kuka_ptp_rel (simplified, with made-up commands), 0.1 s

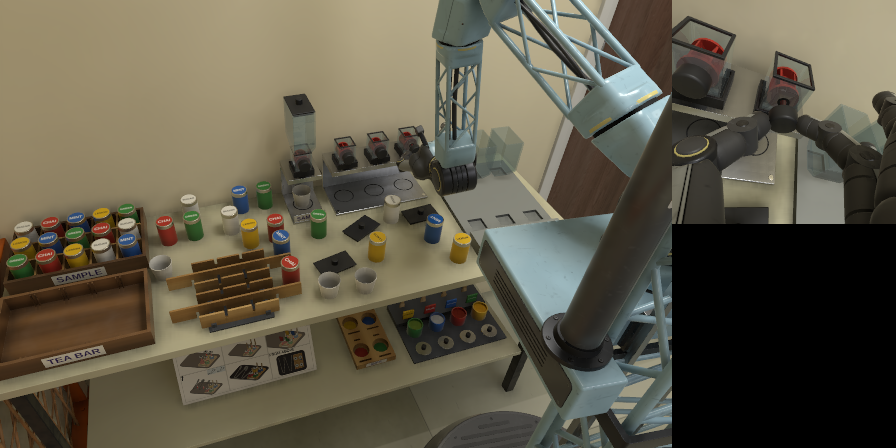R joints -26 57 -6 129 22 -71 76, 729 143 168, 92 -3 -38, 10 -93 34, 24, tips 0 -26 175, 30 95 176, 0 22 177, -30 94 177. Torso joints 608. Base. Camera -402 600 962, 73 -15 -66, -19 -98 1

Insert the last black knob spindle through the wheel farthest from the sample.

PTP_REL {A1 0.07, A2 0.04, A3 -0.01, A4 -0.37, A5 -0.04, A6 0.31, A7 -0.11}
GRIP(9.5)
